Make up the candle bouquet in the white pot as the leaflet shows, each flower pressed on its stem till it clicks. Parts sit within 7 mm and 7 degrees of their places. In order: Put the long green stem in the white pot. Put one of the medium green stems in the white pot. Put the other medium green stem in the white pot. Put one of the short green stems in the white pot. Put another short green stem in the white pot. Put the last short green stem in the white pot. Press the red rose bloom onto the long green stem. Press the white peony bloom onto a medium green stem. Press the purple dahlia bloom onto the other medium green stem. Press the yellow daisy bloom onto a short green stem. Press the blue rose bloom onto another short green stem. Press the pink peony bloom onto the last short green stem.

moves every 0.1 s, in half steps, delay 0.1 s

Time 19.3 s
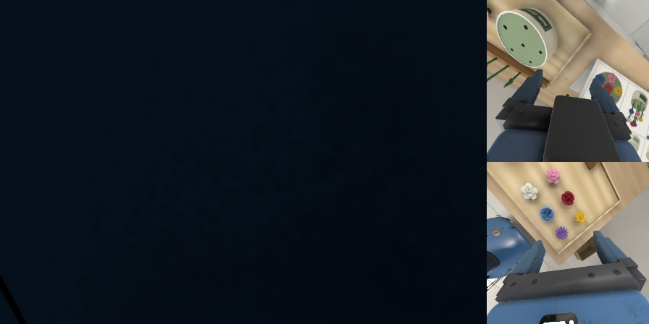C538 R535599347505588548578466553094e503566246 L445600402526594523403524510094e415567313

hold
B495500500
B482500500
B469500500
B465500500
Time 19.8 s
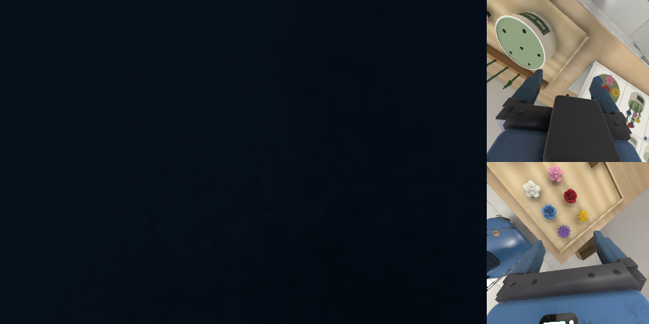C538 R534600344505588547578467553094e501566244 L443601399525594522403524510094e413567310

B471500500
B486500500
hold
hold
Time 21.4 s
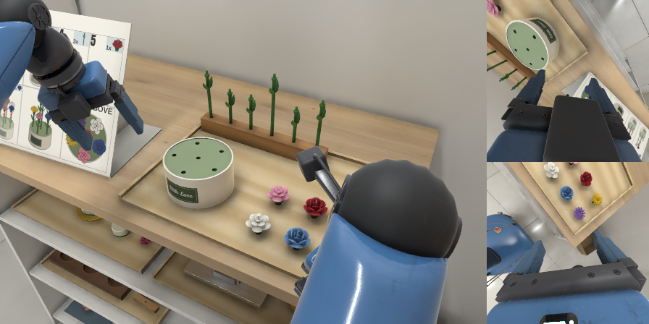C538 R528599324505588548578466553094e492564227 L445598393527593523406531485079e409567304

R504502423 L573480538484436481493
R504502440 L574480539483436479500
R501500459 L573478538483436479493
R500500478 L570478535486436480500
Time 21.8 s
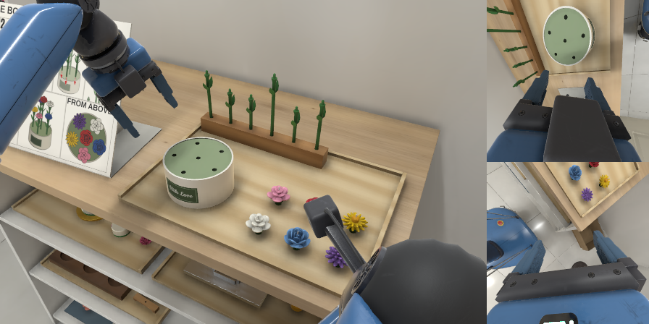C538 R529599309505587548578466553094e479558217 L461593401529592526430539440066e413566315

L566478532486436480494
R499500498 L566480530483434479500
L566480532483434479493
L565480532486436480500
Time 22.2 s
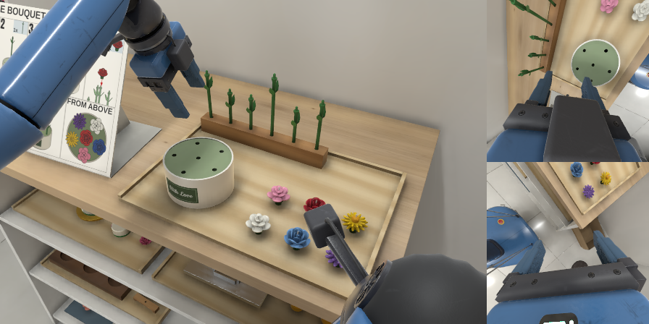C538 R528599307505588548578466553094e477557216 L477589408529591529475537410053e421563325

R500500500 L563482533486436480493
L562482531483434479500
L562480531483434479494
L562480531486436480500
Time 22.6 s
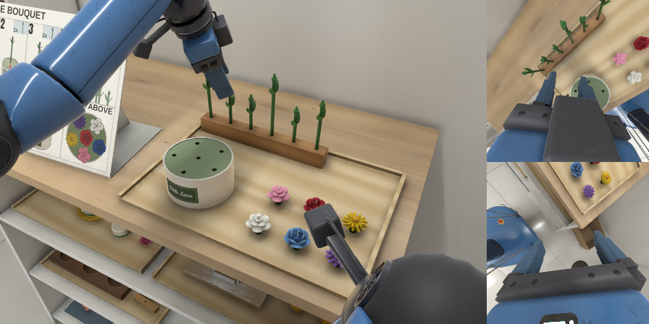C538 R528599307505588548578466553094e477557216 L491585415528591532527525407039e430558333

L561480529486436480494
L559480528486438480500
L554482528486444482497
L543486522490456485500
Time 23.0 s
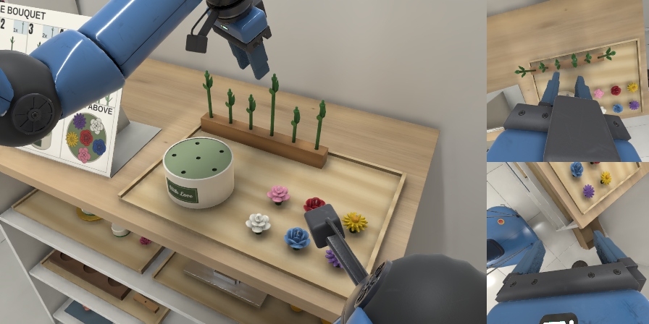C538 R528599307505588548578466553094e477557216 L504580422525590535570508429030e440551341

L529490512492470490500
L513494506496484495500
hold
hold
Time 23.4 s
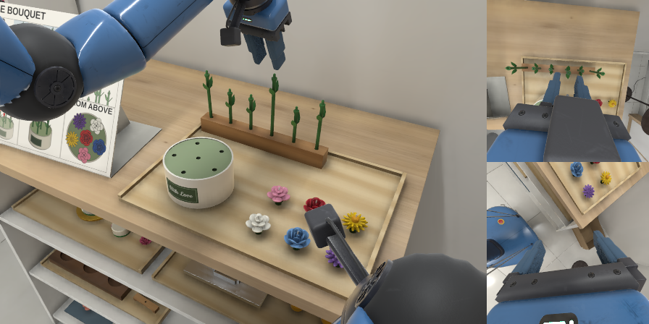C538 R528599307505588548578466553094e477557216 L510579425524591535583500444030e446546346

hold
hold
L504514505500500500497
L508530510500500500496
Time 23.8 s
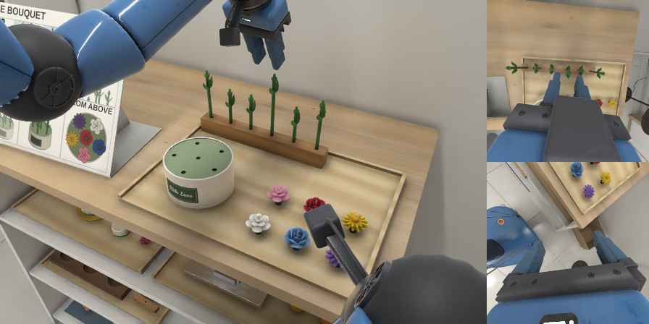C538 R528599307505588548578466553094e476557216 L510579425524591535582500443030e446546345

L511540511
L511542511
L511538511502500499497
L508532510501500497474
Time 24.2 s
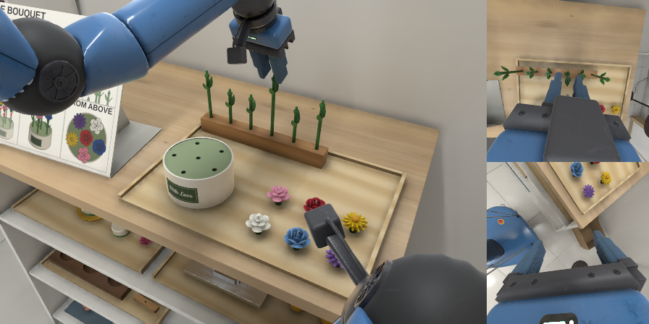C538 R528599307505588548578466553094e477557216 L512588427524591535583500444024e447545346

L504520505
L501508502500500500500
hold
hold
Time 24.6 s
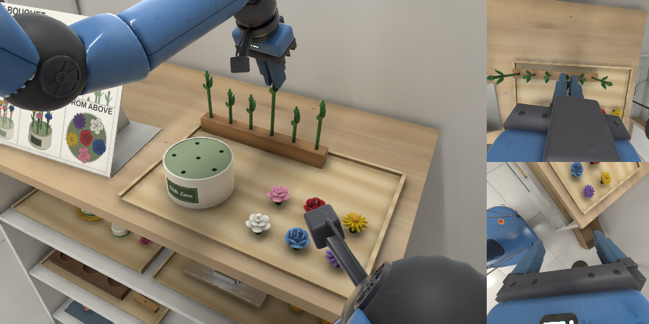C538 R528599307505588548578466553094e477557216 L513591428525590536583500444010e447544347

hold
L500490500
L498470501
L498446501
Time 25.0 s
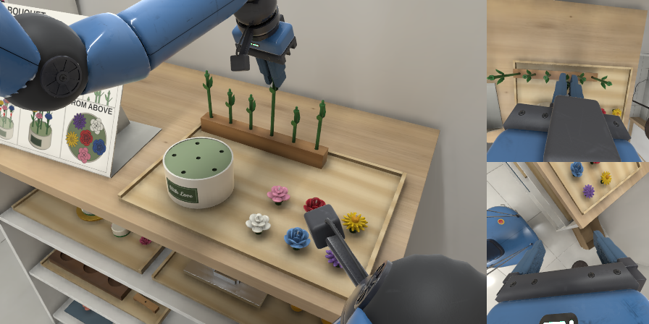C538 R528599307505588548578466553094e477557216 L513589429524590535583500443010e447544347

L493436494
L474440478
L453452463498502501500
L435466451
